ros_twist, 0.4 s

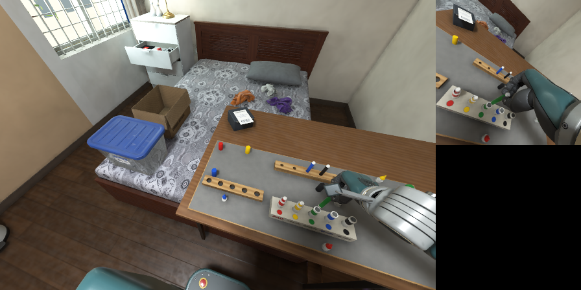R 424 -239 989, 8 -1 -100, 99 -8 8, 2, tips 16 39 124, 25 56 125, 5 56 124, -10 43 56, -22 42 51. Base. Camera 126 19 1445, 63 20 -75, 31 -95 0

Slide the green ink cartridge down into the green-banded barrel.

twist: {linear: {x: -0.008, y: 0.000, z: -0.030}, angular: {x: -0.03, y: -0.03, z: 0.00}}
gripper: {position: 0.000}
thumb: {thumb_x: 0.000, thumb_y: 0.000, thumb_z: 0.000}
index: {index_x: 0.000, index_y: 0.000, index_z: 0.000}
middle: {middle_x: 0.000, middle_y: 0.000, middle_z: 0.000}
ring: {ring_x: 0.000, ring_y: 0.000, ring_z: 0.000}
little: {little_x: 0.000, little_y: 0.000, little_z: 0.000}
cmd_vel: {linear: {x: 0.000, y: 0.000}, angular: {z: 0.000}}
